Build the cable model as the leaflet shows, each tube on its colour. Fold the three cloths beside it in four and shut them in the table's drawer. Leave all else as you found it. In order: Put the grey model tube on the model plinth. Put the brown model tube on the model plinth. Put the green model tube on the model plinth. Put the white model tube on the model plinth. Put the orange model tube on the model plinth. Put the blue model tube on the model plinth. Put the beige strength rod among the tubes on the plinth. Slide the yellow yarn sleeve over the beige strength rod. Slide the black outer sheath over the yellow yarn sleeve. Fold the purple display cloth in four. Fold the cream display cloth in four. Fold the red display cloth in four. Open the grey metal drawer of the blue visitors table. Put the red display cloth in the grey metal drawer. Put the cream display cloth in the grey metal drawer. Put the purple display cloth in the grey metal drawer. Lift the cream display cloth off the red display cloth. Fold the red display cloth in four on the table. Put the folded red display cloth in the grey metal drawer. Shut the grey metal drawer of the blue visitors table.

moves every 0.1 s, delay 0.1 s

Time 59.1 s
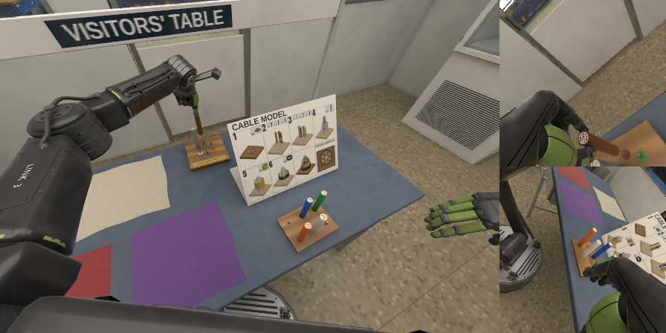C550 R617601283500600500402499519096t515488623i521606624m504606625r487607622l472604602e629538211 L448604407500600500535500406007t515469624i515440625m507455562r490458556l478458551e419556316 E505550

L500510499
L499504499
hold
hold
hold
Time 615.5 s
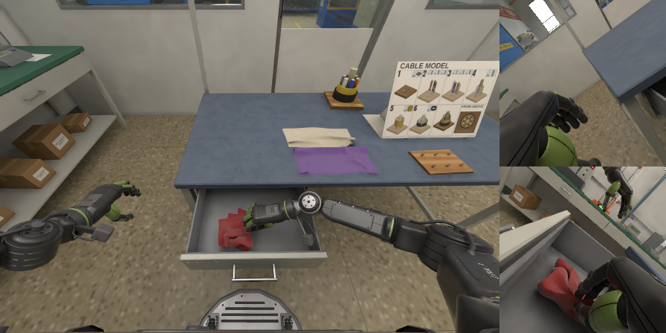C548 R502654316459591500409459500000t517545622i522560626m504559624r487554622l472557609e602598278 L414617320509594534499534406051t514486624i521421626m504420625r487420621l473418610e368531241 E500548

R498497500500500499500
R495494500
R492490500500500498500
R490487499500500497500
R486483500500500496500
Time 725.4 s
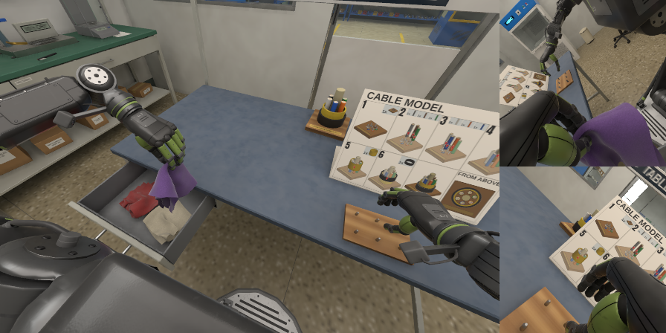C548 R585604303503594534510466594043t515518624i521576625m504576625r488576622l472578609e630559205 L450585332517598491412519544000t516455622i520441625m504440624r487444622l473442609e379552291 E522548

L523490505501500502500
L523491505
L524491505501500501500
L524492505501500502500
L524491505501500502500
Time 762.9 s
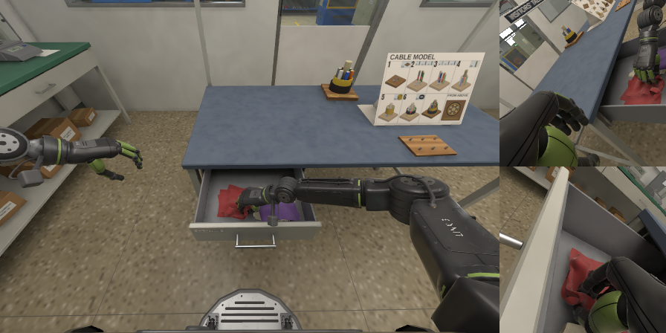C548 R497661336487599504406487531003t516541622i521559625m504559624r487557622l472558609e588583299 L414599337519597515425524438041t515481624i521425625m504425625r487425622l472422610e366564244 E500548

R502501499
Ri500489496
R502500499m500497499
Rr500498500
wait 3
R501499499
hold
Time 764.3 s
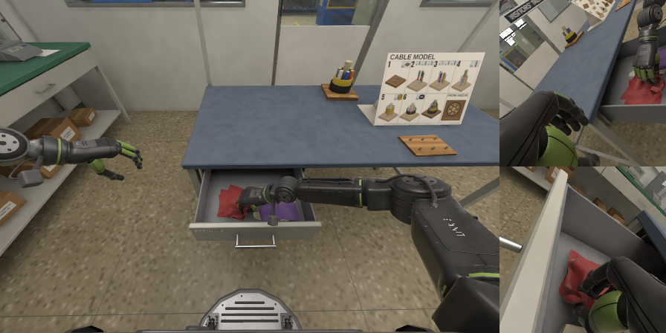C548 R497659336488599504406487531001t516543622i522559625m504558624r487555622l472556609e588582299 L414599337519597515425524438041t515481624i521425625m504425625r487425622l472422610e366564244 E500548

R497489499
R496487500m501496499
R495485499t502515494r500499500
R494484499
R495485499
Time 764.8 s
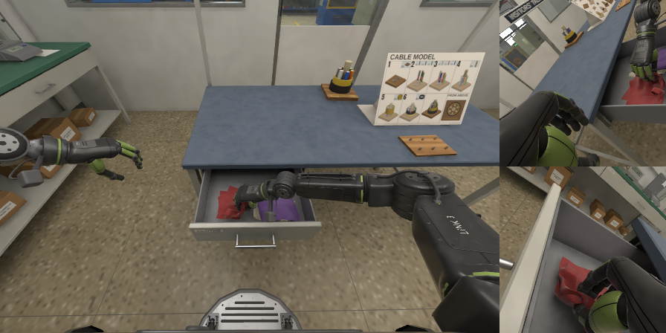C548 R494653336488599504406487531000t515543622i522558625m505558625r487555622l472556609e588580300 L414599337519597515425524438041t515481624i521425625m504425625r487425622l472422610e366564244 E500548

R496487499i498488496r500499500l500499500
R497489499
Rm500495498
Rr500499499
Rt503516493
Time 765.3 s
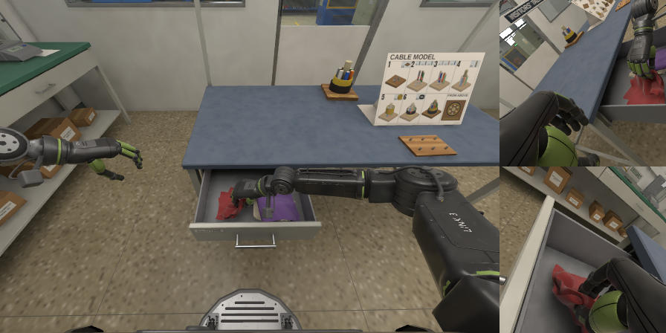C548 R492648336488599504406487531000t515543622i520558625m505558625r487554622l472555609e588578301 L414599337519597515425524438041t515481624i521425625m504425625r487425622l472422610e366564244 E500548

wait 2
Ri500487495
R500498499
R499496499
R498494500501499500500m500495498
R496491500
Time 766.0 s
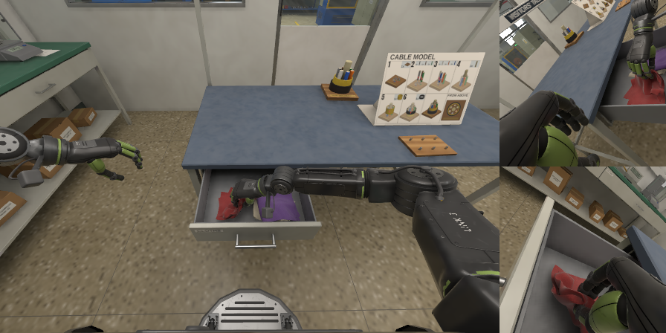C548 R492647336488599504406487530000t515543622i521558625m504558625r487554621l472555609e587578301 L414599337519597515425524438041t515481624i521425625m504425625r487425622l472422610e366564244 E500548

R494488500500498499500
R493485501499498499500
R492483502499498499500
R491482501500497499500
R491481501500497499500e491488507
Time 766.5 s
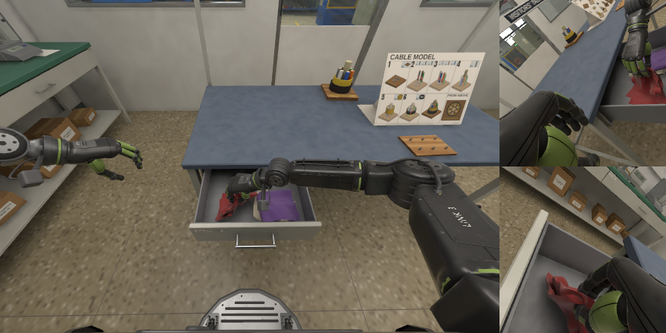C548 R488640337490599503404489526000t515543622i521558625m504558625r487554621l472555609e584574304 L414599337519597515425524438041t515481624i521425625m504425625r487425622l472422610e366564244 E500548

R491481501500497499500e491487507
R491482501r500499500
R492482501500498499500
R492481501500497499500
R493481501499497500500
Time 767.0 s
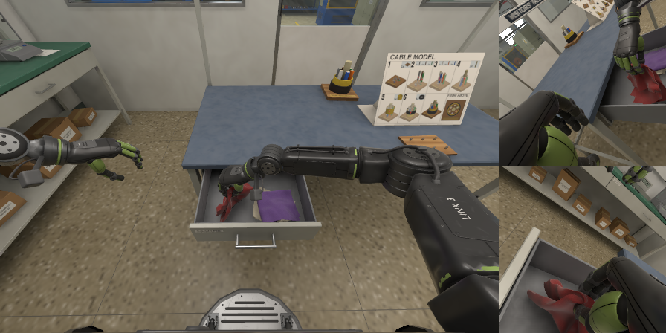C548 R483631338491600503403491522000t515543622i521558625m504558625r487553621l472555609e580568307 L414599337519597515425524438041t515481624i521425625m504425625r487425622l472422610e366564244 E500548

R494480501500497500500
R494480500500496500500
R495481498500496499500
R496480499500496499500
R496479499500496500500
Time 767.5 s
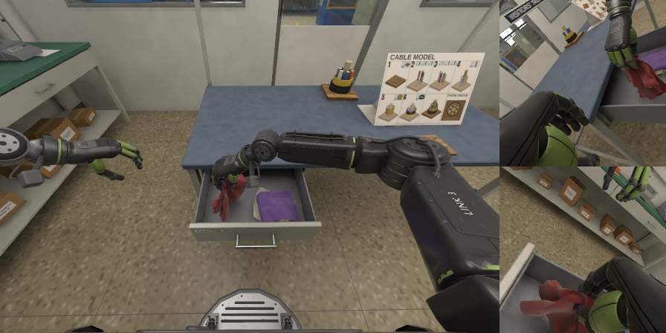C548 R480621338492600502401492515000t515543622i521558625m504558625r487553621l472555609e577564309 L414599337519597515425524438041t515481624i521425625m504425625r487425622l472422610e366564244 E500548

R496480499500496500500
R496480499500496500500e495487503
R496480499500497500500e494489503
R496480499500497499500e492492503
R496480499500497499500e494491502
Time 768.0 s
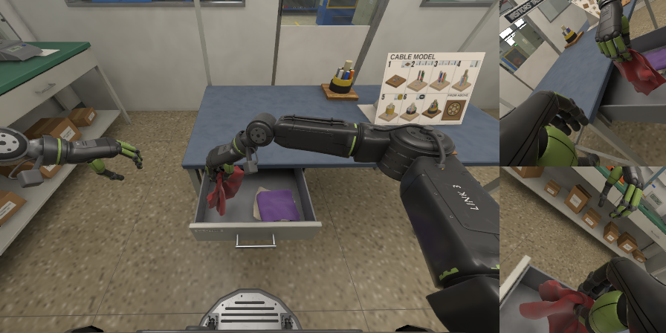C548 R477610338493600501401493508000t515543622i521558625m504558625r487553621l472555609e575559310 L414599337519597515425524438041t515481624i521425625m504425625r487425622l472422610e366564244 E500548

R496480499500497500500
R496479499
R496480499500498500500
R496480499500498500500
R496480499500498500500
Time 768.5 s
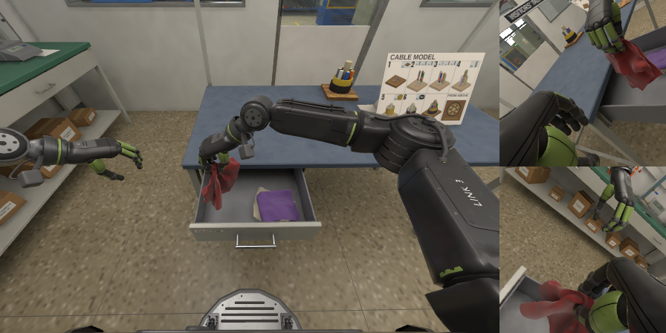C548 R475601338493600501400493504000t515543622i521558625m504558625r487553621l472555609e573555311 L414599337519597515425524438041t515481624i521425625m504425625r487425622l472422610e366564244 E500548

R497481498500498500500
R497483498
R498486499500499500500
R498487499
R498489499500499500500
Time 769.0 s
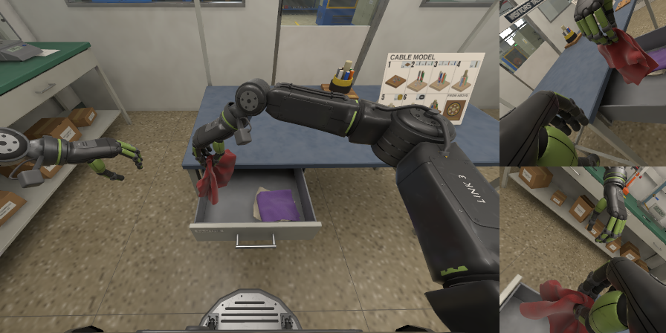C548 R472592337493600500400493502000t515543622i521558625m504558625r487553621l472555609e570551312 L414599337519597515425524438041t515481624i521425625m504425625r487425622l472422610e366564244 E500548

R499491499e495493501
R499493499500499500500
R500494499
hold
hold
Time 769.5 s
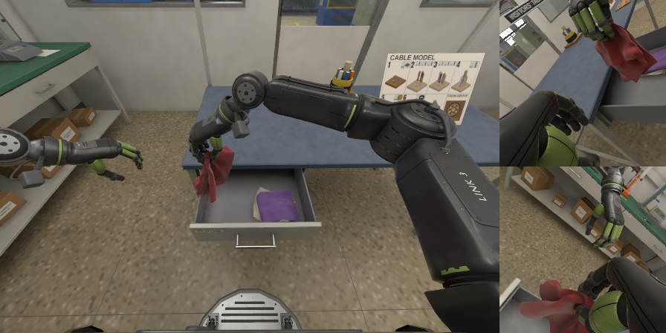C548 R472589337493600500400493500000t515543622i521558625m504558625r487553621l472555609e569549312 L414599337519597515425524438041t515481624i521425625m504425625r487425622l472422610e366564244 E500548

hold
hold
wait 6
R500499499499500501500
R499500500497500500500
R499500500495500500500
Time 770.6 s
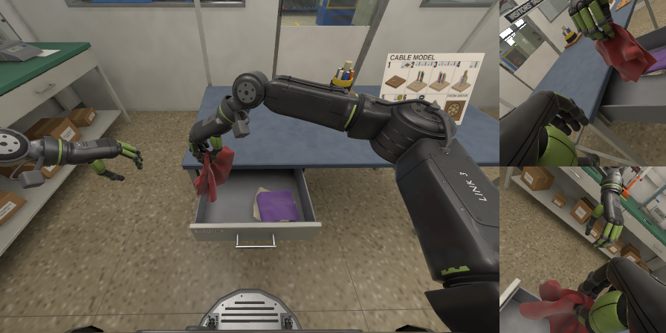C548 R471589337493600499400493500000t515543622i521558625m504558625r487553621l472555609e568550312 L414599337519597515425524438041t515481624i521425625m504425625r487425622l472422610e366564244 E500548

R498501500494500500500
R497502500492500499500
R497502500490500499500
R496502500489500499500
R496502500489500499500
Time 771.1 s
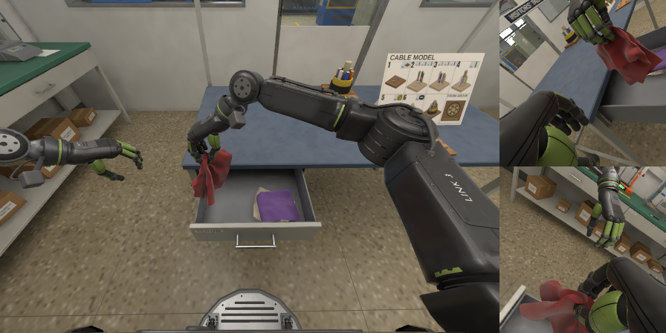C548 R470591337494598484400494501000t515543622i521558625m504558625r487553621l472555609e562553313 L414599337519597515425524438041t515481624i521425625m504425625r487425622l472422610e366564244 E500548

R496502500490500500500
R496503500490500500500
R496503500489500499500
R497502500489500499500
R497503500490500499500
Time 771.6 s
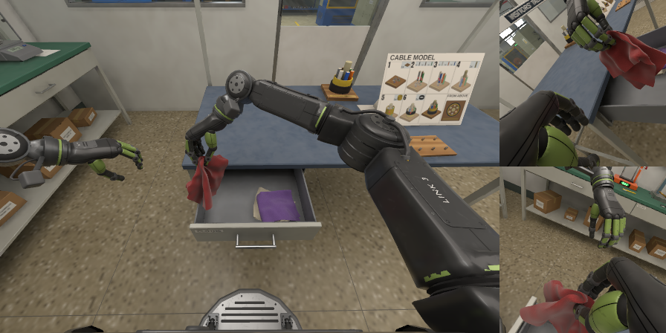C548 R467592337495593464400496502000t515543622i521558625m504558625r487553621l472555609e554557313 L414599337519597515425524438041t515481624i521425625m504425625r487425622l472422610e366564244 E500548

R496503500490500499500
R496502500491500499500
R497501500492500500500
R498501500493501500500
R499501499494500500500
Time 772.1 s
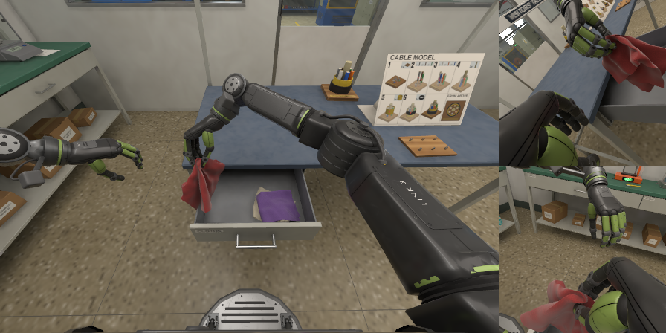C548 R465594337496585448400497503000t515543622i521558625m504558625r487553621l472555609e545560312 L414599337519597515425524438041t515481624i521425625m504425625r487425622l472422610e367564244 E500548

R500501499496500499500
R500500499497500499500
hold
hold
hold
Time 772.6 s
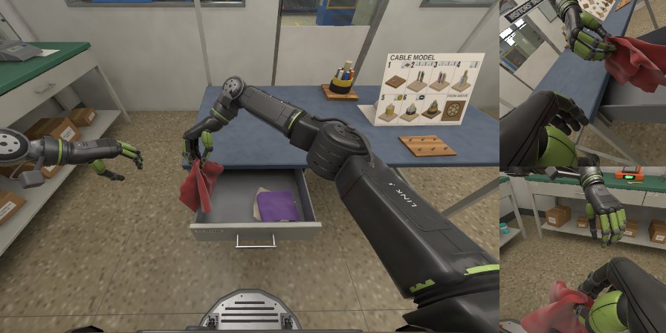C548 R464594337497582443400498503000t515543622i521558625m504558625r487553621l472555609e542560312 L414599337519597515425524438041t515481624i521425625m504425625r487425622l472422610e367564244 E500548

hold
R501499499
hold
hold
hold
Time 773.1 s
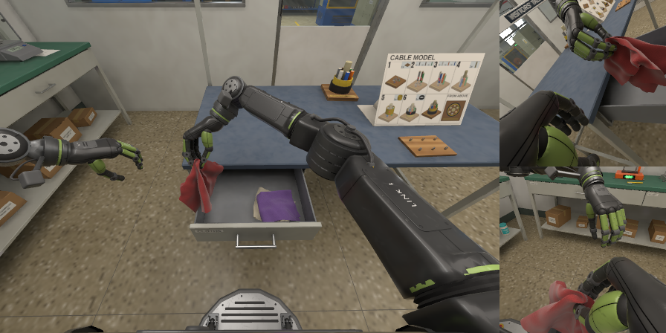C548 R464595337497582443400498503000t515543622i521558625m504558625r487553621l472555609e541560312 L414599337519597515425524438041t515481624i521425625m504425625r487425622l472422610e367564244 E500548

hold
hold
hold
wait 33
R502497500500501501500 L502498499499499499500
R503495500500502501500 L502498500498498497500
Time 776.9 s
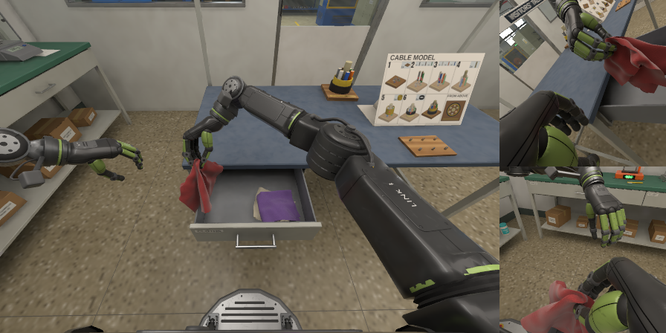C548 R464594337496582443400498504000t515543622i521558625m504558625r487553621l472555609e542560312 L414599337519597515426524438041t515481624i521425625m504425625r487425622l472422610e367564244 E500548

R505493501500503500500 L503498501497498495500
R505491502500503500500 L504497501496497493500
R506489503500505500500e510493502 L504497502495496492500
R507487503500506500500e512491503 L505497502495495490500
R508486503500506500500 L506496502494495489500
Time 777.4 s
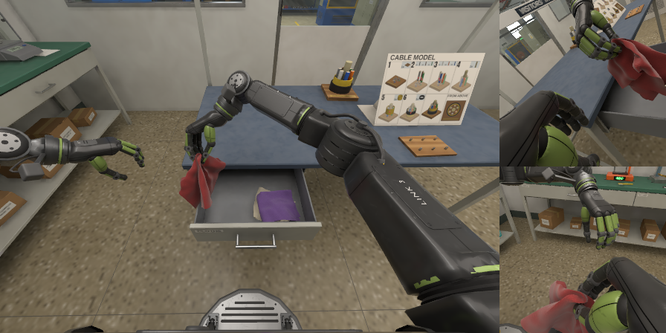C548 R467589339492582443401498511000t515543622i521558625m504558625r487553621l472555609e548557313 L416598338532594509434529431041t515481624i521425625m504425625r487425622l472422610e367568246 E500548

R508486503500505500500 L505496502494495490500
R508487504500506500500 L505497503494495490500
R507487504500506500500 L505498502494495489500
R507486504500506500500 L506497502494495489500
R507486503500506501500 L506497502493494490500
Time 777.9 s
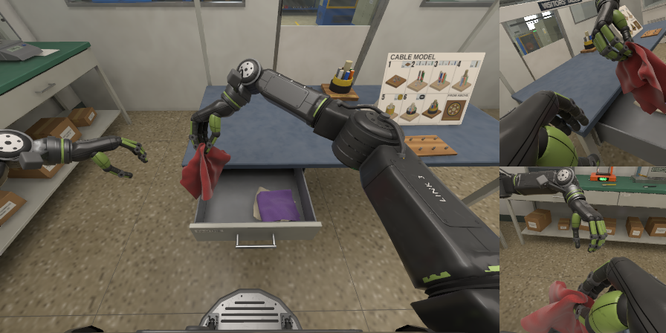C548 R469583341487582444402498521000t515543622i521558625m504558625r487553621l472555609e553554313 L419597339548588502445532423041t515481624i521425625m504425625r487425622l472422610e368571247 E500548

R508486503500506501500 L505497502493494490500
R508487503500505500500 L506497502494495490500l500501500
R508487503500505500500 L506498502494495489500
R507486504500506500500 L505498502494495489500
R508486504500506500500 L505497501494495490500
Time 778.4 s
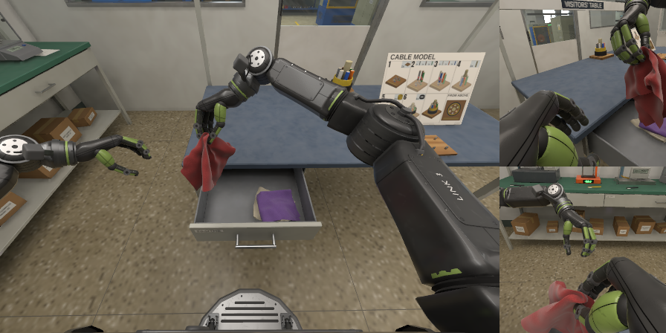C548 R473576344480582446405498532000t515543622i521558625m504558625r487553621l472555609e560551313 L422595340566575496460530413041t515481624i521425625m504425625r487425622l472423610e369575248 E500548

R508486503500506500500 L506497501494495490500
R508487503501506500500 L506497502494495489500
R507487504501506500500e509490498 L506498502494495489500t500499500i500501500m500501500r500501500
R507487504500506500500 L506498502494495490500
R508487503500506500500 L507498502494494490500
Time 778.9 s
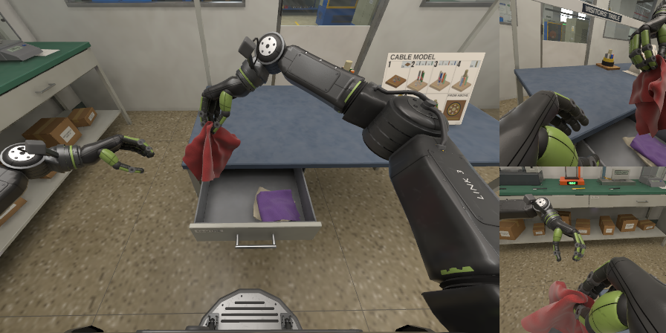C548 R476569347474582449410498543000t515543622i521558625m504558625r487553621l472555609e566546312 L425594342579561495474526407040t515481624i521426625m504426625r487425622l472423610e370578248 E500548

R508490503500506500500 L509498501494494490500
R508491503500506500500 L511497501494495489500
R507493503500507500500 L513497502494495489500
R508493504500507501500 L513498502493495490500e501503500
R508494503500507501500 L513498502493495490500e501503500
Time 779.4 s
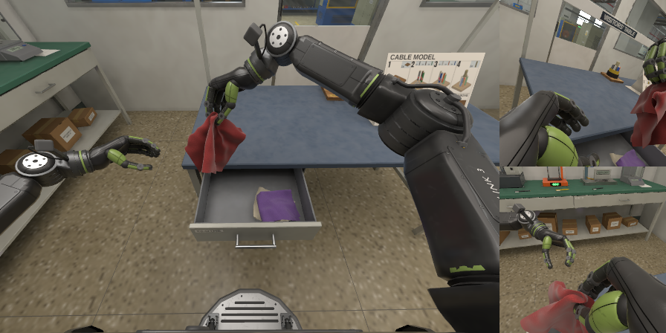C548 R480565349468582453415498553000t515543622i521558625m504558625r487553621l472555609e571544311 L431593343590543497488518402039t515480624i521426625m504426625r487426622l472423610e371581247 E500548

R508493503500507500500 L513497502494495489500e502505499
R507493503500507500500 L514498501494495489500
R507493504500507500500 L513498501494494490500
R507494503500507500500 L513498502494494490500
R508494503500507500500 L513498502494495489500t500499500l500501500
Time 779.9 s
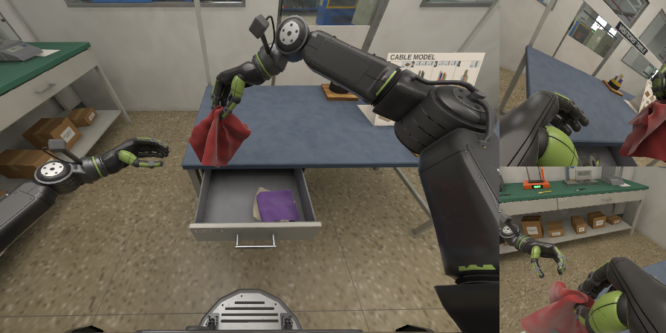C548 R483562352462582457423498564000t515543622i521558625m504558625r487553621l472555609e576542309 L438592345597525502500507400039t515480624i521426625m504426625r487426622l472423610e372583246 E500548

R508494503500507500500 L514498501494495489500
R508493503500507500500 L514499501494495490500
R508493503501507500500 L514498501494495490500
R507493503501507500500 L514498501494495489500e505511500
R507493503500507500500e506491496 L514498501494495489500e506512500
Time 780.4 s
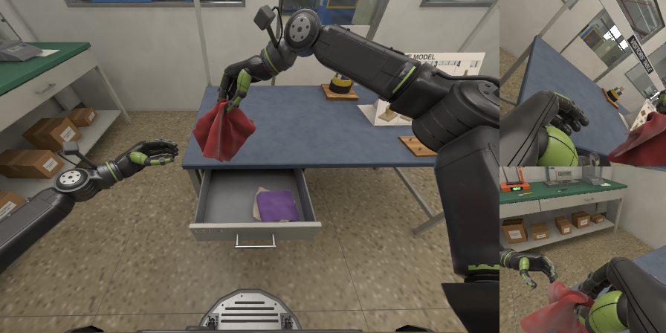C548 R486559354457582463432498573000t515543622i521558625m504558625r487553621l472555609e581539307 L445590346599505509509494401039t515480624i521426625m504426625r487426622l472424610e374588246 E500548

R508494504500507500500e506491496 L513498502494495490500e504509501
R507494503500506500500 L512497501494495491500i500501500m500501500e503505502
R506495502500505500500 L512498501495495492500e502503502
R506494502500505500500 L511498500495496492500
R505496501500505500500 L509498500496497493500
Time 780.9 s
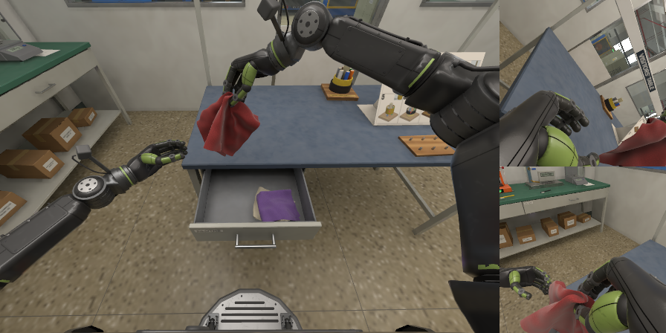C548 R489557356453582468441498581000t515543622i521558625m504558625r487553621l472555609e584535305 L451589348598490518515481403038t515480624i521427625m504427625r487426622l472424610e375591247 E500548

R504496501500504500500 L507498500497497495500
R504496501500503500500 L506498500498498496500
L505499500498499497500
R502498500500501500500 L504499500498499497500
R502498499
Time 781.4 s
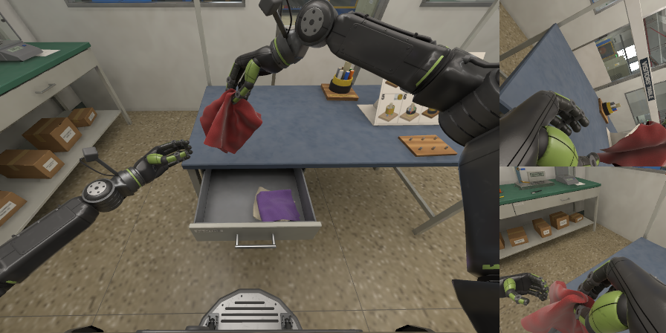C548 R490556357452582470445498583000t515543622i521558625m504558625r487553621l472555609e585534305 L454589348596483521517475405038t515480624i521427625m504427625r487426622l472424610e376591248 E500548

L502499499
hold
hold
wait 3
R501499499 E500498
E500483
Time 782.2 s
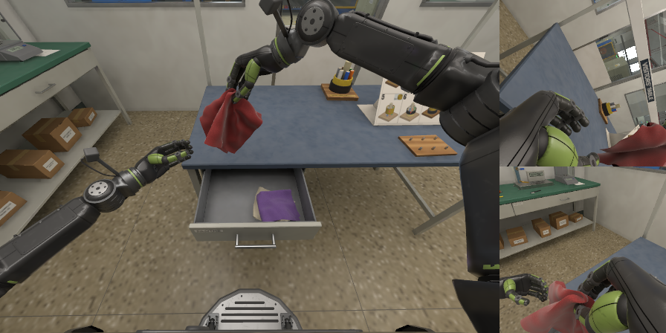C548 R490556357452582470445498583000t515543622i521558625m504558625r487553621l472555609e585534304 L454589348596483522517475405038t515480624i521427625m504427625r487426622l472424610e376592248 E500548

E500462
E500449
E500457
hold
hold
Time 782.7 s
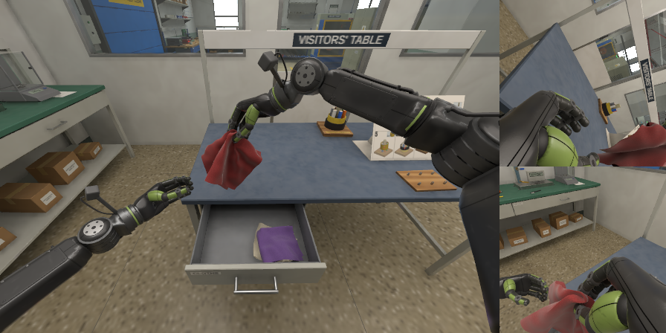C537 R490560355452582470445498583000t515543622i521558625m504558625r487553621l472555609e585538302 L454593346596483522517475405038t515480624i521427625m504427625r487426622l472424610e376596246 E500537

hold
hold
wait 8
L503498500r500501500l500501500
L507497501r500502500l500502500
L510497502t500495500i500503500m500502500
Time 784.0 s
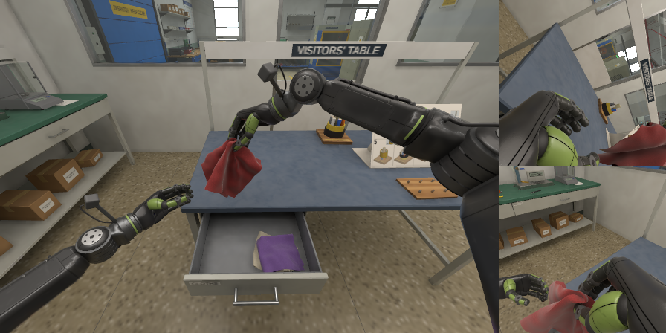C536 R490560355452582470445498583000t515543622i521558625m504558625r487553621l472555609e585538302 L455593347596483522517475405038t515480624i521427625m504427625r487426622l472424610e376596247 E500536

L512497503t500497500m500503500r500503500l500502500
L514497504t500493499i500503499
L514496504t500499500i500502500m500502500r500503500l500502500
L514496504t500496500i500502500l500502500
L514497504501499501500t500502501i500498501
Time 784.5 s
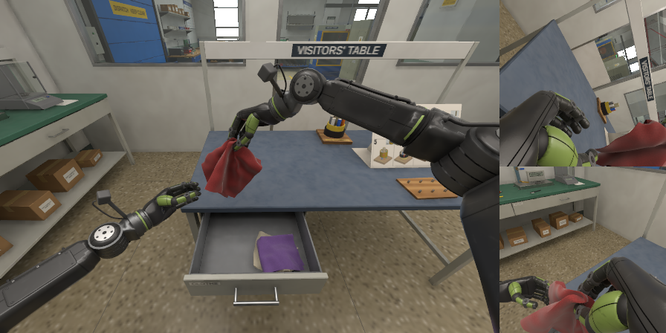C536 R490560355452582470445498583000t515543622i521558625m504558625r487553621l472555609e585538302 L461592349596483522517475405029t515474624i521431625m504430625r487430622l472427610e377594253 E500536

L514497503t500495499i500501499m500502499
L514497502t500502500i500499500m500501500
L514496502i500501500
L514496502
L512497502
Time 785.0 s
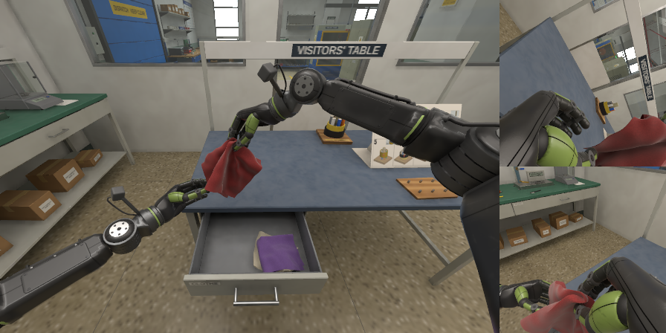C536 R490560355452582470445498583000t515543622i521558625m504558625r487553621l472555609e585538302 L468590351596483522518476405029t515475624i521431625m504431625r487431622l472428610e378591260 E500536

L510498502
L508498501
L506498500
hold
hold
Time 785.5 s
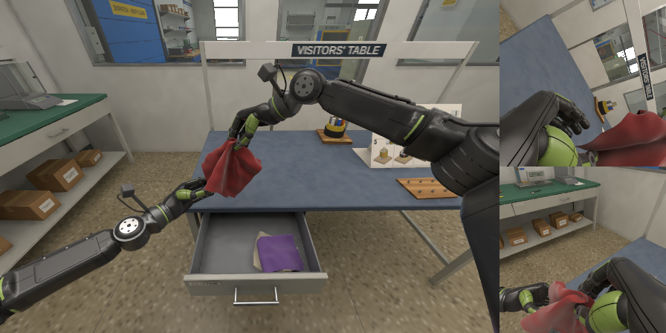C536 R490560355452582470445498583000t515543622i521558625m504558625r487553621l472555609e585538302 L472590352596483522518476405029t515475624i521431625m504431625r487431622l472428610e378590263 E500536

L501498499
hold
hold
Lt500496500i500505500m500505500r500505500l500505500
L501498498t500490500i500510500m500510500r500506500l500511500
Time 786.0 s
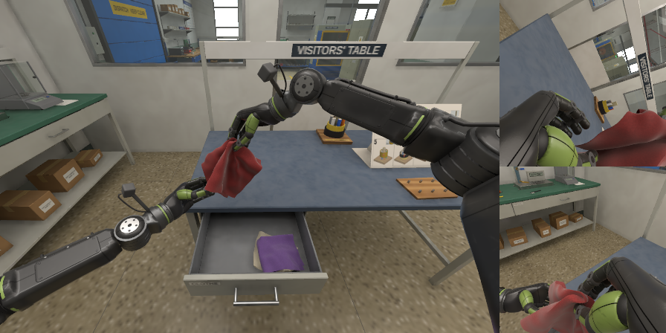C536 R490560355452582470445498583000t515543622i521558625m504558625r487553621l472555609e585538302 L473590352596483522518476405028t515475624i521432625m504432625r487432622l472429610e378589264 E500536

L501498497t500496500i500502500m500501500l500506500
Lt501488497i500505498m500503499r500506500l500506500
L501499498t500497500i500503500m500503500
Lr500506500l500506500
Lm500504500r500506500l500506500
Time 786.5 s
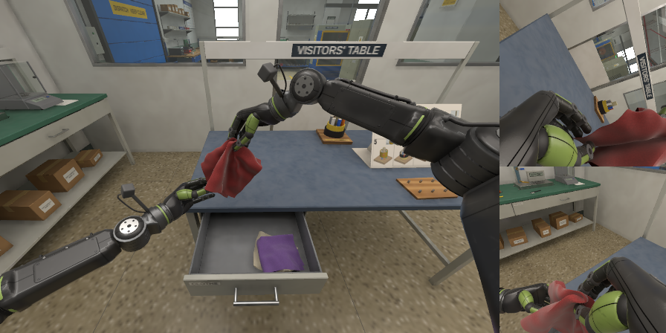C536 R490560355452582470445498583000t515543622i521558625m504558625r487553621l472555609e585538302 L473589351596483522518476405010t516465624i521440625m504440625r487441622l472439610e378589264 E500536

Lt499498501i500505500m500505500r500506500l500506500
Lt499496500i500505500m500505500r500506499l500505499
Lt500495500i500505500m500505500
Lt500495500i500506500m500505500r500506500l500506500
Lt500495500i500506500m500505500
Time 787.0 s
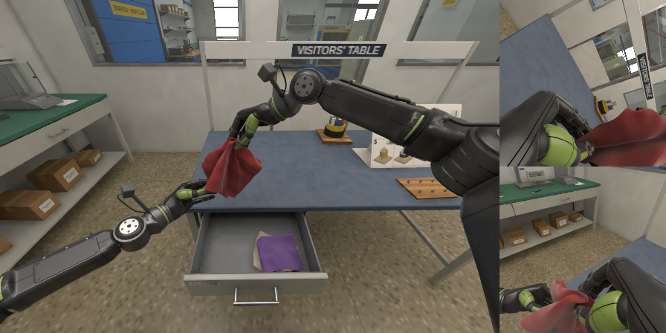C536 R490560355452582470445498583000t515543622i521558625m504558625r487553621l472555609e585538302 L473590351596483522518476405000t515461624i521446626m504447625r487449622l472447609e378589264 E500536

Lt500495500i500506499m500505500r500504500
Lt500493499i500506498m500505499
Lt500493499
Lt502487496i499508497m500504498
Lt503478491i498513495m501506497
Lt504471486i497517493m501508495
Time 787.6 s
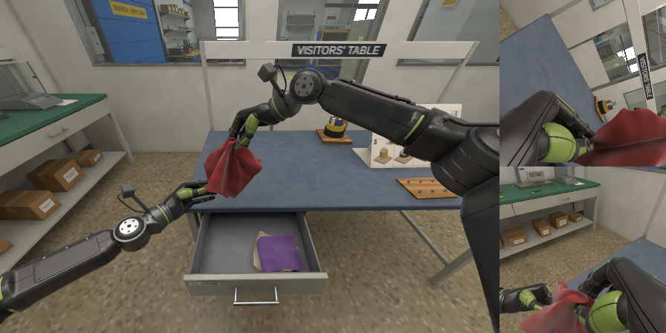C536 R490560355452582470445498583000t515543622i521558625m504558625r487553621l472555609e585538302 L473590351596483522518476405000t514459625i522450626m504450626r487453622l472451610e378589264 E500536

hold
Lm501509495
hold
hold
hold
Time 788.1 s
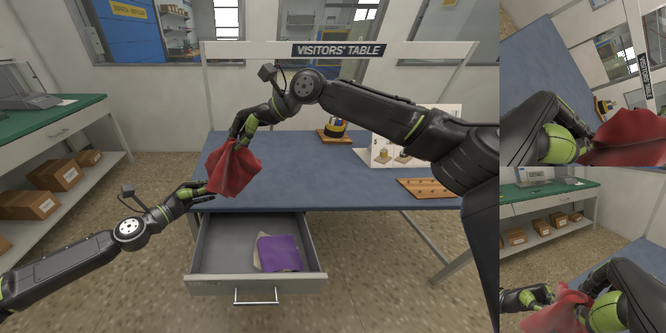C536 R490560355452582470445498583000t515543622i521558625m504558625r487553621l472555609e585538302 L473590351596483522518476405000t515459625i522452625m505450626r487453622l472451610e378589264 E500536

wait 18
R501498499 L500496499501500501500t503473488
R502497500 L499494500502500503500i497514494
R502495500 L498491501504501505500t503474488m499508496
R502494500 L497488501505501507500
R503493501 L495485502506501509500t504474489
